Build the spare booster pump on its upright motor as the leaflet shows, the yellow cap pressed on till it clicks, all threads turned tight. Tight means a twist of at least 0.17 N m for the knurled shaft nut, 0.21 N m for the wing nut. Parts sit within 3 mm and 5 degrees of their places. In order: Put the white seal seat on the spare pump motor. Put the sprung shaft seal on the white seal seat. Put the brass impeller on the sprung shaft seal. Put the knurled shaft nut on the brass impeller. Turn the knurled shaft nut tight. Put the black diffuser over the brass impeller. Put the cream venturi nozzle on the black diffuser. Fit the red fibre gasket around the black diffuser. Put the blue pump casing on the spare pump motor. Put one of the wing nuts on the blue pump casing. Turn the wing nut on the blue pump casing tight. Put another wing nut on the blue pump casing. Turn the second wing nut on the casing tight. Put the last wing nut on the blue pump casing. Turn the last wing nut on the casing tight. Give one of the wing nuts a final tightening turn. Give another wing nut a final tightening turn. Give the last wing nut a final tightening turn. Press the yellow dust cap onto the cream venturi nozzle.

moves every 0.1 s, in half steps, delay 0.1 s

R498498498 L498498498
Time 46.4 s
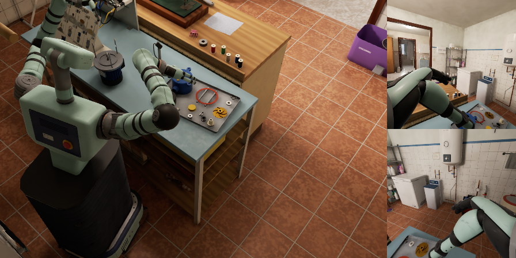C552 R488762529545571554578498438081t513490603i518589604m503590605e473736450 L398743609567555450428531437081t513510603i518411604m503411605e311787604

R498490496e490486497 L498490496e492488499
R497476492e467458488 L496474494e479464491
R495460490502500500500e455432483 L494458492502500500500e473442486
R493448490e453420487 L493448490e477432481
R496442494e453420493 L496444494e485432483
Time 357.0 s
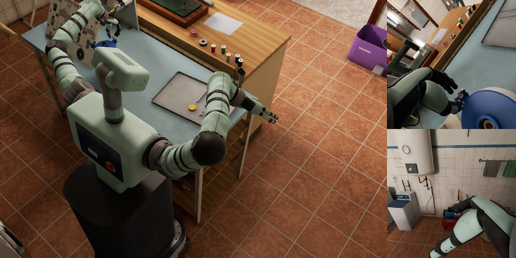C552 R558737460558571540559498419081t513490603i518589604m503590605e506696390 L393792633489598486443482420025t512479604i520442606m506442605e345756561

L494498494500384500500
L495496490502384500500
L495494486502384500500
L499496484500384500500
L505500484500384500500
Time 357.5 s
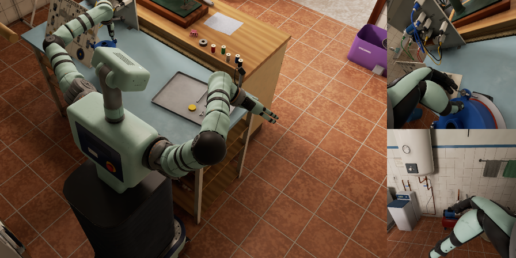C552 R558737461558571540559498419081t513490603i518589604m503590605e506696390 L393792632509598484547482414025t512479604i520442606m506442605e350752564

L509504483500388502500
L507510490500428502500
L502514496500480502500
L496512500498540500500
L490502507498590500500
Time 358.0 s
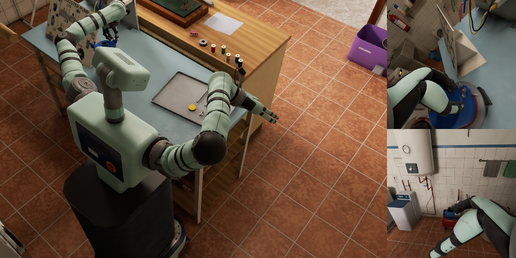C552 R558737461558571540559498419081t513490603i518589604m503590605e506697390 L394796630516598492588482455025t512479604i520442606m506442605e356753567

L491496511500614500500
L497496512502618500500
L505496512500618498500
L509496509500616498500i500499499
L510496505502616498500
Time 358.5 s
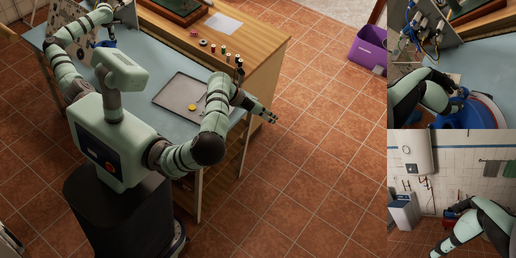C552 R558737460558571541559498419081t513490603i518589604m503590605e506696390 L393796633500598481502481402025t512479604i520442606m506442605e345755561

L510496499502616498500
L508496494500616500500i501499500
L503496492500616500500
L501496492502618500500
L499494492502608500500i501501501
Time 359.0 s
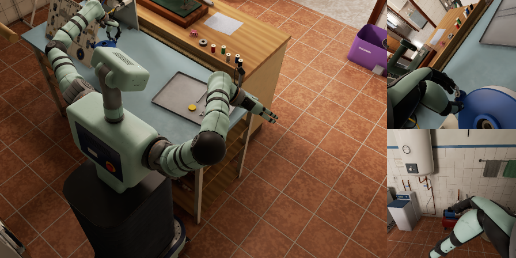C552 R558737461558571540559498419081t513490603i518589604m503590605e506697390 L394796634485598492413483454025t512479604i520441605m506442605e351762565

L500486494500528502500
L502478498500434502500
L498478498500392502500
L494484498500384500500
L494490498500384500500i499500500
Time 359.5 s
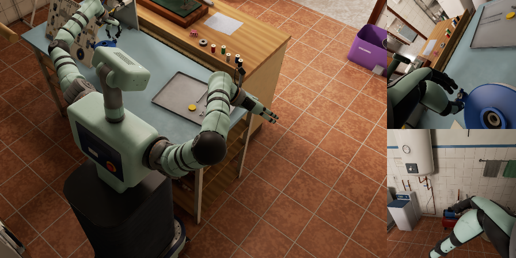C552 R558737460558571540559498419081t513490603i518589604m503590605e506697390 L394793633486598488427482434025t512479604i521442606m506442605e346757562

L494496498502384500500
L496496496502384500500
L495496490500384500500
L495496486500384500500
L497496484502384500500
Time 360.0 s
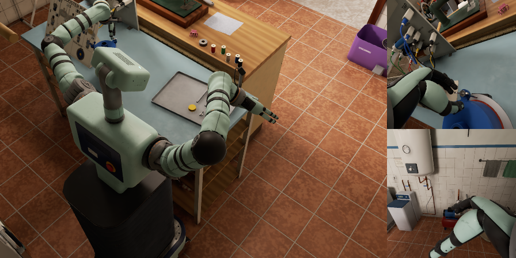C552 R558737461558571540559498419081t513490603i518589604m503590605e506696390 L393792632505598482527482406025t512479604i520442606m506442605e348752562

L503498482500384502500
L509504483498390502500
L509510489500430502500
L504516496500480502500
L494512502498538502500
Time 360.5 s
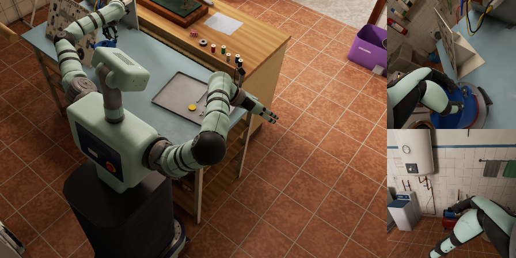C552 R558737461558571540559498419081t513490603i518589604m503590605e506697390 L394795630516598493590482459025t512479604i520442606m506442605e358752567

L488502507500588500500
L493498508500610498500
L497496510500614500500
L503496512500614500500i501500499
L509496509502614498500
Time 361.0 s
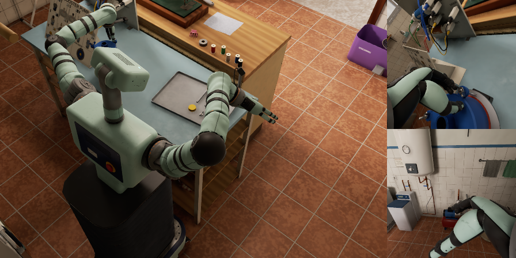C552 R558737460558571541559498419081t513490603i518589604m503590605e506697390 L392796632504598482527482405025t512479604i519442606m506442605e346753562

L510496505502616498500
L508494501502610500500i501499500e500528502
L506494498502570500500
hold
L504496494500504500500i501499501
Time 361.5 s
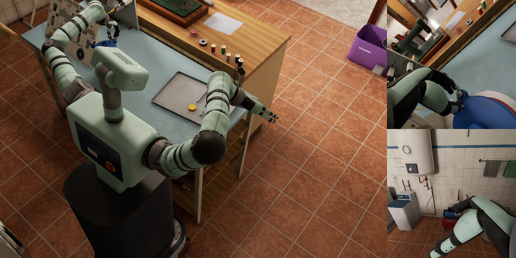C552 R558737461558571540559498419081t513490603i518589604m503590605e506696390 L393796634490599486446483418025t512479604i520442605m506442605e345758561

hold
hold
hold
L507476490502502500500t500499500i501501500m500501500
L515458485508506499500
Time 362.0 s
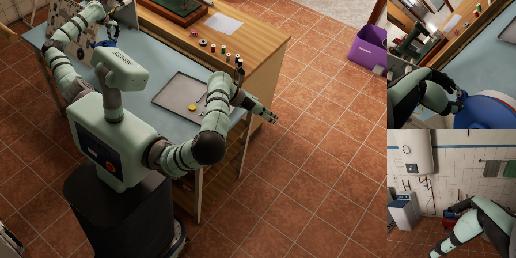C552 R558737461558571540559498419081t513490603i518589604m503590605e506696390 L394796634490599486445483418025t512479604i520442606m506442605e344757561

L534468472516514499500
L549490457524520498500i499501500
L559506450526524496500
L565512450524528496500
L569518448522530497500
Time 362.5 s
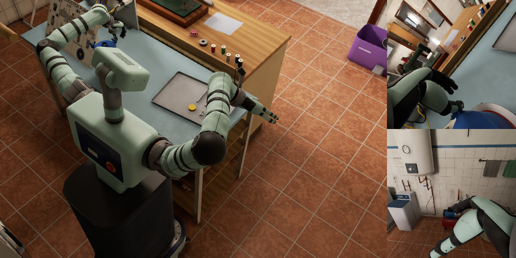C552 R558737460558571540559498419081t513490603i518589604m503590605e506696390 L406792625492599507432499427023t513479604i520443606m506443605e339755557

L571520447520530495500
L573522445518532495500
L575524443518532495500
L576526441516532495500
L578528441514534495500
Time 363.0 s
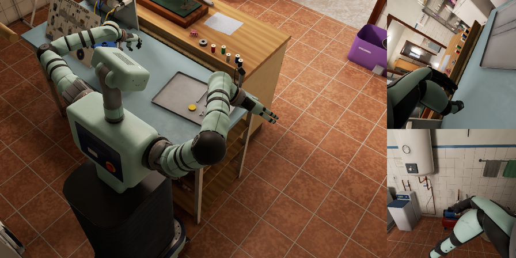C552 R558737461558571540559498419081t513490603i518589604m503590605e506696390 L427799612500596527413514452023t513479604i520443606m506443605e341764558

L582530441512536495500
L582532441510536495500
L583532443506536496500
L583530443504536498500
L582532441502536500500
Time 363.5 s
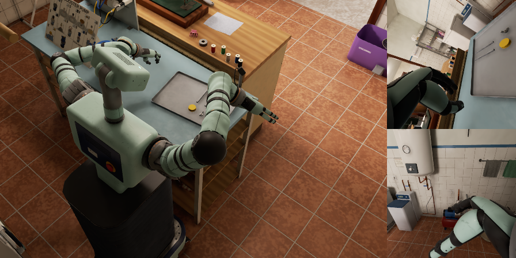C552 R558737461558571540559498419081t513490603i518589604m503590605e506696390 L451808596514593534403520485023t513479604i520443606m506443605e353779562

L583532443500536502500
L583532443498534504500
L583532443496534504500
L581534445492536506500
L581534445491536511500e592524504
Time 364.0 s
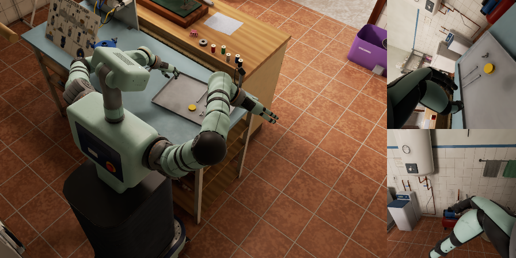C552 R558737460558571540559498419081t513490603i518589604m503590605e506696390 L475818581521594526403516518023t513479604i520443606m506443605e374787566

L581534447491534513500
L579534449491532513500
L575534449491530515500
L573534451489530517500
L569534456487528517500
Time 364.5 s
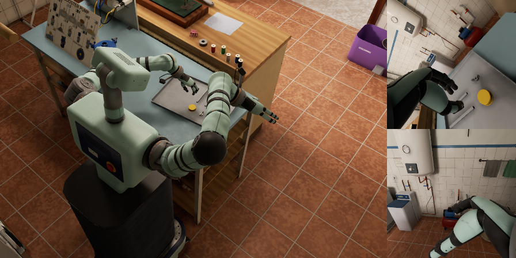C552 R558737460558571540559498419081t513490603i518589604m503590605e506696390 L497830566513599511412507547023t513479604i520443606m506443605e403790564

L562534460489524519500
L546534469491518515500
L527530480495512510500
L509516491498506506500
L500502498
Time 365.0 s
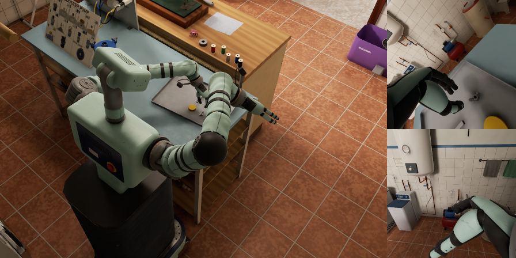C552 R559737460558571541559498419081t513490603i518589604m503590605e506696390 L510839558500600500422500563023t513479604i520443606m506443605e424789555

hold
hold
hold
hold
L496496500
hold
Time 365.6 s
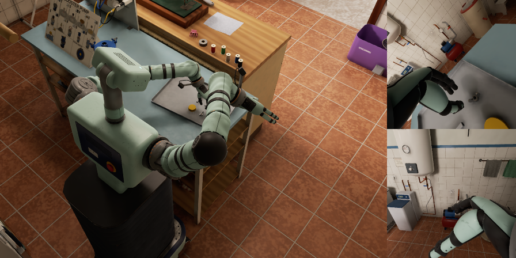C552 R559737460558571541559498419081t513490603i518589604m503590605e506696390 L510840558500600500422500563023t513479604i520443606m506443605e424789555

L496498500
L496498500
hold
hold
L489516489500502500500
L481534479500504500500
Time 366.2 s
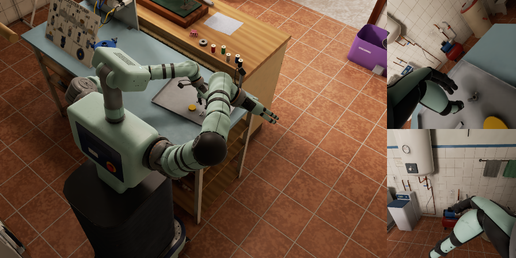C552 R559737460558571541559498419081t513490603i518589604m503590605e506696390 L510840558500600500422500563023t513479604i520443606m506443605e423790555

L485538485
L492538493500502500500
L496534496
L498528498
L498514498
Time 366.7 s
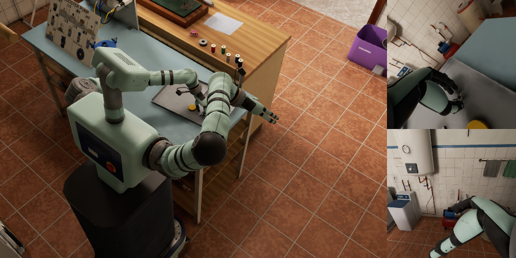C552 R558737460558571541559498419081t513490603i518589604m503590605e506696390 L507851555500600500424500564023t513479604i520443606m506443605e423795552

L498502498
hold
hold
hold
L498496500t500498500i500504500m500503500
Lt500495500i500506500m500505500
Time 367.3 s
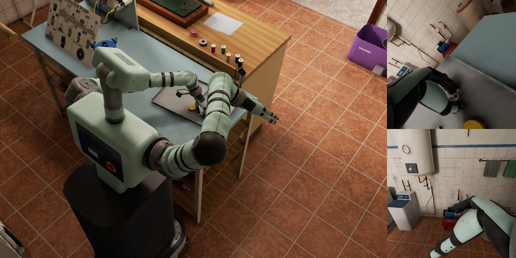C552 R558737460558571541559498419081t513490603i518589604m503590605e506696390 L508853555500600500424500564022t513478604i520444606m506444605e423795552

Li500507500m500505500
Lt500496500i500507500m500506500
L496496498t500496500i500507500m500506500
Lt500496500i500507499m500506499
Lt500501500i500502499m500506500
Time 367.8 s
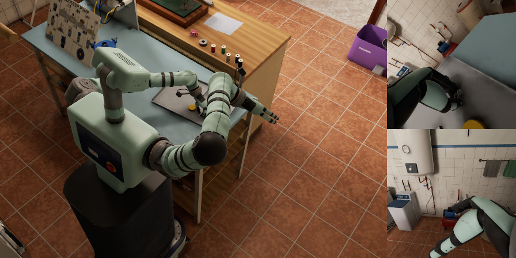C552 R558737460558571541559498419081t513490603i518589604m503590605e506696390 L507852555500600500424500564009t512474605i520453606m506452606e423796552

Lt501497499i499504499m499501499
Lt501491498i499505499m499502499
Lt501488497i499505498m499502498
Lt501490497i499505498
Lt501492498i499506498m500503499
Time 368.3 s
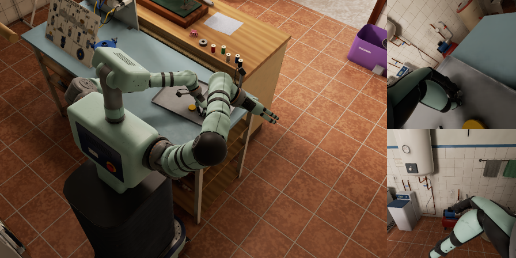C552 R558737460558571541559498419081t513490603i518589604m503590605e506696390 L507852555500600500424500564006t512472604i521454606m505453605e423796552

hold
hold
Li498505498m500504498e502508494
Le503522484
Le506530474
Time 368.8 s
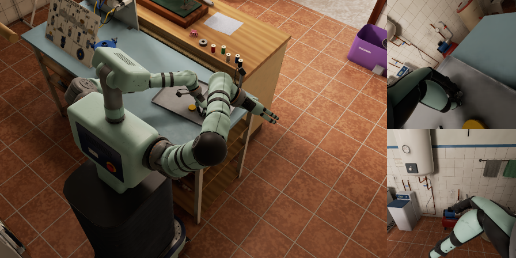C552 R558737460558571541559498419081t513490603i518589604m503590605e506697390 L507852555500600500424500564006t512473605i520455606m505453605e423798550

L498496500e510530467
Lt502490497e512526467
Lt502489497i499506498e514524465
Lt502490497i499505498
Lt502489497i498506498m500504498e507506488
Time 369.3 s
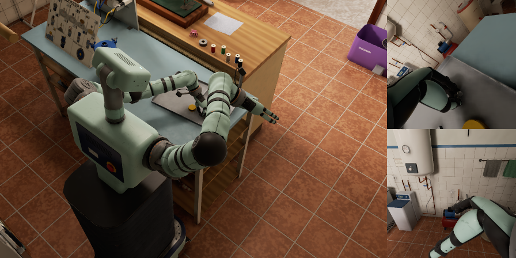C552 R559737460558571541559498419081t513490603i518589604m503590605e506697390 L507852555500600500424500564006t512473605i521455606m505453605e425805543

Lt502492498i498505499m500503499
hold
Li499506498
hold
L494482500500498498500
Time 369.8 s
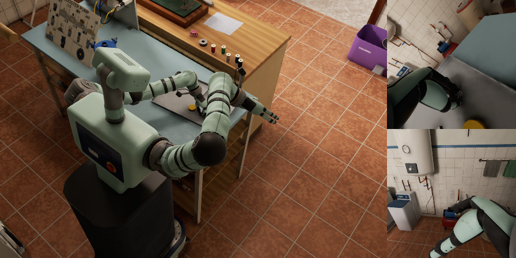C552 R558737460558571541559498419081t513490603i518589604m503590605e506697390 L507852555500600500424500564006t512473605i521455606m506453606e426805542

L488462503500494498500
L475454512500482500500e461504524
L459456517500472500500t502491497m500504498e440508534
L449458519500468500500t502490497i498506498
L445462522498464500500t502489497m499505498
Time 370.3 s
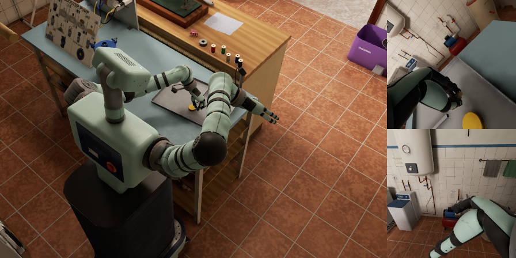C552 R558737460558571541559498419081t513490603i518589604m503590605e506697390 L500842558500600501412500548006t512473604i521455606m506453605e413808548

L447464521498464500500
L447466523498464500500i498507497
L449468523498464500500
L449468521500464500500
L447468521500464500500
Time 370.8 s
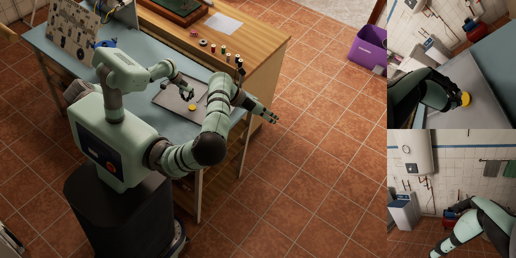C552 R558737460558571541559498419081t513490603i518589604m503590605e506697390 L485833565500600501401500515006t512473605i521455606m505453605e396811551

L447470521498464500500
L449470521498464502500e458502503
L449470523500464502500
L449470521500464500500
L447472521500464500500
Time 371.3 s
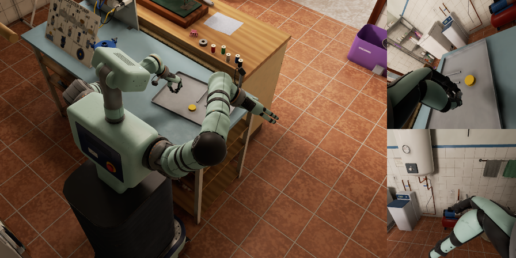C552 R558737460558571541559498419081t513490603i518589604m503590605e506697390 L471825571500600500402500479006t512473605i521455606m505453605e383810552

L449472521500464502500
L449470521500464502500
L449472521500464500500e468492502
L449472521500464500500e470492502
L449472521500462502500e470486506
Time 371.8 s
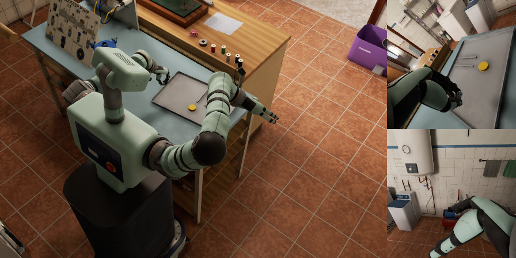C552 R558737460558571541559498419081t513490603i518589604m503590605e506697390 L457817577501600500416501446006t512473605i521455606m505453605e373808553

L449474521500462502500e470484506
L449472521500464500500e470482506
L447472521500464500500e470480508
L447474521500464502500e473478510
L449474521500464502500e475476510
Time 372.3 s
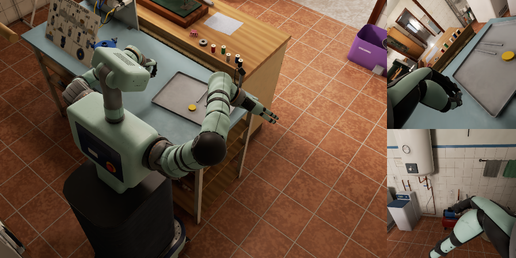C552 R558737460558571541559498419081t513490603i518589604m503590605e506697390 L442811583500600500440500420006t512473605i521455606m505454605e364803555

L451472521500464500500
L449474521500464500500
L449474521500464502500t502492497i498505498m500503498
L449474521500464502500t502491497
L449474521500464500500e474462508
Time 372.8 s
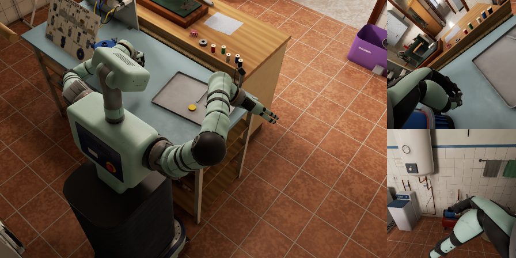C552 R558737460558571540559498419081t513490603i518589604m503590605e506697390 L429804590500600500471500404006t512473604i521455606m505453605e355793557

L449474521500462500500t502491498m500503499e474460508
L449474521500462502500e472454508
L449476519500464502500e472450506
L449476519500464502500e470448504
L449476521500464500500e472446502
